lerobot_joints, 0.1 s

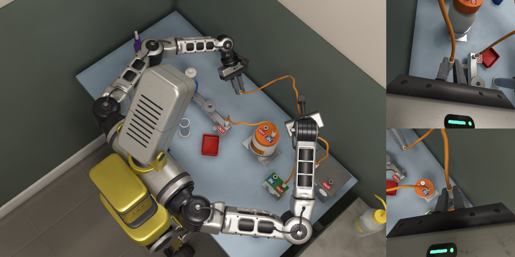R joints 83 51 -54 100 -100 85 -22, 540 -212 1127, 53 29 -79, 81 -45 37, 13. L joints 84 26 -95 56 -49 70 -80, 557 78 927, -12 -65 -75, -99 17 1, 13. Torso joints 406. Base. Camera -136 -416 2343, 28 31 -91, 75 -66 0
{"right_j1.pos": 83.0, "right_j2.pos": 51.3, "right_j3.pos": -54.4, "right_j4.pos": 100.3, "right_j5.pos": -100.4, "right_j6.pos": 84.7, "right_j7.pos": -21.6, "right_grip.pos": 12, "left_j1.pos": 84.3, "left_j2.pos": 26.3, "left_j3.pos": -95.2, "left_j4.pos": 55.7, "left_j5.pos": -48.5, "left_j6.pos": 70.3, "left_j7.pos": -80.5, "left_grip.pos": 12, "t1.pos": 406.1, "forward.pos": 0.0, "left.pos": 0.0, "turn_left.pos": 0.0}

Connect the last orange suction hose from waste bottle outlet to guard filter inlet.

{"right_j1.pos": 77.2, "right_j2.pos": 61.2, "right_j3.pos": -48.9, "right_j4.pos": 110.8, "right_j5.pos": -96.5, "right_j6.pos": 77.2, "right_j7.pos": -15.0, "right_grip.pos": 0, "left_j1.pos": 82.1, "left_j2.pos": 24.4, "left_j3.pos": -91.2, "left_j4.pos": 54.3, "left_j5.pos": -44.6, "left_j6.pos": 70.7, "left_j7.pos": -82.2, "left_grip.pos": 0, "t1.pos": 406.0, "forward.pos": -0.1, "left.pos": 0.0, "turn_left.pos": 0.0}
